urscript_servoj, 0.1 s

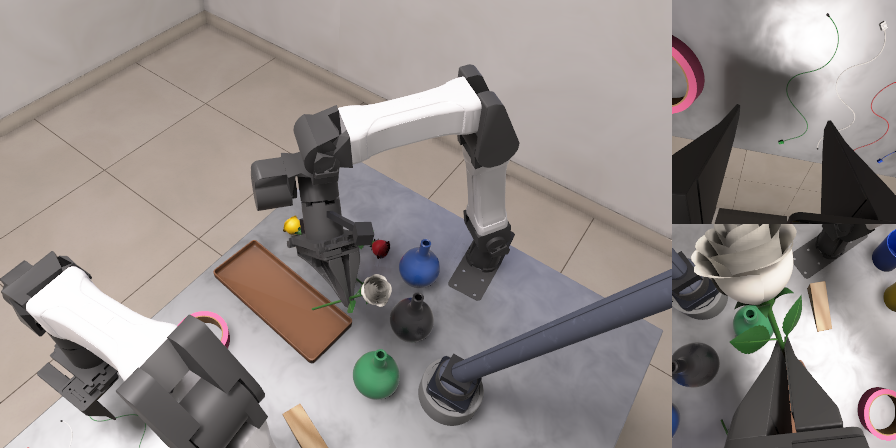R joints 47 16 81 81 50 72, 183 43 210, -46 45 -77, 46 86 23, 3. L joints 1 25 79 77 91 0, 397 297 101, -1 2 -100, 2 100 2, 75. Camera 6 385 864, 32 -54 -78, -84 -54 3
servoj([0.8282, 0.2802, 1.4140, 1.4158, 0.8744, 1.2492]) # right
rq_move(245) # right
servoj([0.0209, 0.4330, 1.3788, 1.3388, 1.5948, 0.0053]) # left
rq_move(0) # left

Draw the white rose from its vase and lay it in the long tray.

servoj([0.8176, 0.3096, 1.3715, 1.4099, 0.9993, 1.1937]) # right
rq_move(255) # right
